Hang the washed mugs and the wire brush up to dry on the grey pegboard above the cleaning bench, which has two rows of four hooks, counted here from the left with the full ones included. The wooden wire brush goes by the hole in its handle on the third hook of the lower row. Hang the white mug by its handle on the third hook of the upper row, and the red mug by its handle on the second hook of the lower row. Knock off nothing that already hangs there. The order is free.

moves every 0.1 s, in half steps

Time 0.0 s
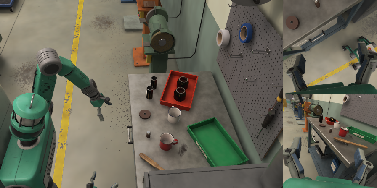C545 R462835427547507588588499453116e455772321 L453821528542590488475499403116e395702502

R498498500 L498498500
R498494500 L498494500
R498482500e500486500 L498484500e504486500
R498468502e502470502 L498468500e506470505
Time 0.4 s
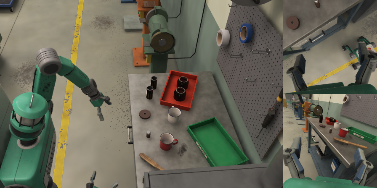C545 R462833427547507588588499453116e454771321 L454819528542590488475499403116e395701502

R498454502e500458502 L498454502e504458500
R498448502e498450498 L498446502e499458492
R498446500e496450498 L498448500e499458490
R498452500e498456500 L496454500e504460496
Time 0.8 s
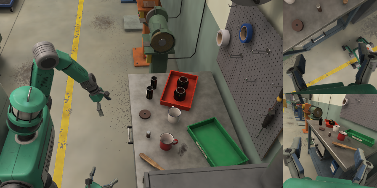C545 R462822427547507588588499453116e454761321 L453809528542590488475499403116e394692501

R498454500e500458500 L496454502e504460498
R498456500e500458500 L498454502e504460498
R496456500e500460500 L498456502e506460501
R496456502e500460500 L498458500e506460503
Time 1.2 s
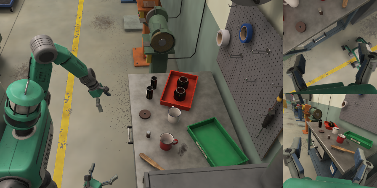C545 R462814427547507588588499453116e454752321 L453801528542590488475499403116e394683500

R498458502e502462502 L498460500e506460503
R498458502e502460502 L498458502e506462501
R498458500e500460500 L498458502e506460501
R498462500e502464500 L498460500e507460507
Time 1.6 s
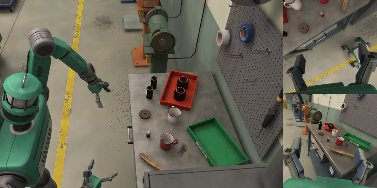C545 R462805427547507588588499453116e454743321 L454791528542590488475499403116e394674501

R498472500e504474502 L496472500e513464515
L498486502e513482511
R498494502
L498498500
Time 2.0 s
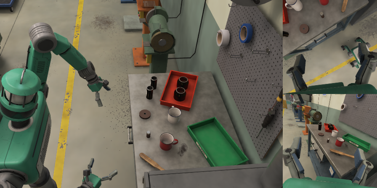C545 R462803427547507588588499453116e455740321 L454789528542590488475499403116e396669503

hold
hold
hold
B500504501
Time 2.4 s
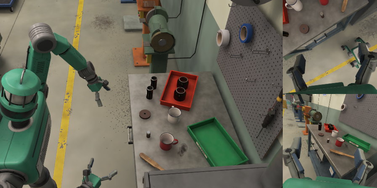C545 R462802427547507588588499453116e455740321 L453789528542590488475499403116e395669502

B501511504
B502520507
B504529510
B504537513
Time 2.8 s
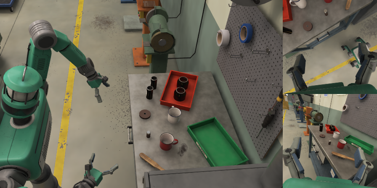C545 R463802437544506589590499455116e457739331 L452788538542590490477499403116e395670511

B505545516
B505551518
B506556520
B506561522
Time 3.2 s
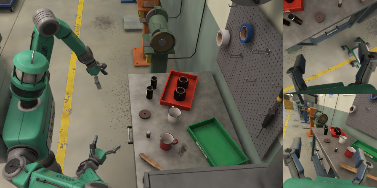C545 R463802467539507592592499461116e464739358 L446789567543590491483499401116e392670535

B506565523
B507568524
B507570525
B507571526
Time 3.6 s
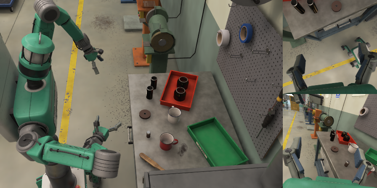C545 R461802503533507594595499467116e470739394 L438789602543590495490499400116e385669565

R498498501 B507571526
B507570525
B506568524
B506564523
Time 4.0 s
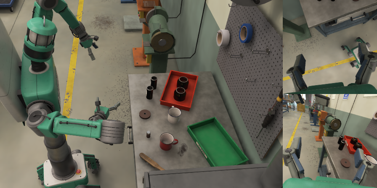C545 R457802536526507596596499474116e473740431 L427789633543590497497499400116e376669595

B506559521
B506554519
B505548517
B504541515
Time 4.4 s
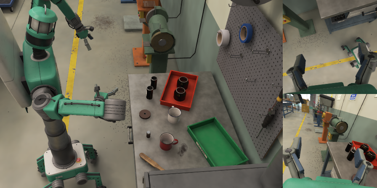C545 R452802566521507598598499479116e474740461 L416789661544590499503498400116e367669619

B503534513
B503526509
B502517506
B501508503
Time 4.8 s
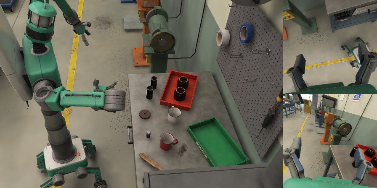C545 R448802580518507598598499482116e473740475 L410789674544590501506498400116e363669630

B501501504
B503497511
B505495522
B508494533
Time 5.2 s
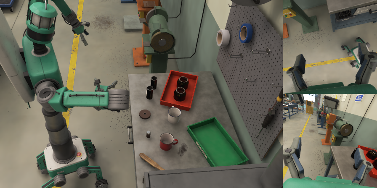C545 R449802581515507599599499486116e477740479 L407788674543590503509499400116e361669629

B510493543
B513491551
B514489559
B516488566
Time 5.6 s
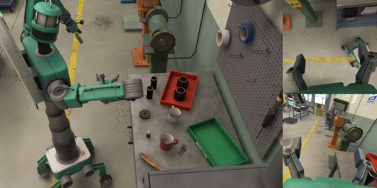C545 R451802596497507600600499503116e494740497 L394789680542590510526498403116e357669630

B518487573
B519486577
B519485579
B520485580
